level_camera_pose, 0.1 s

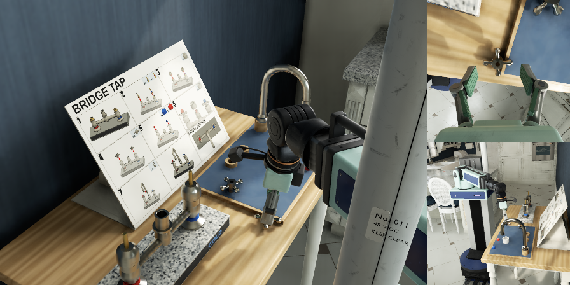R 123 667 765, -9 98 16, 25 -14 96, 71. Camera 724, 0 55 83, 100 0 0
R531667441491598516525486596071

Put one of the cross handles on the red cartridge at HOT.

R530673442490598516525487596071
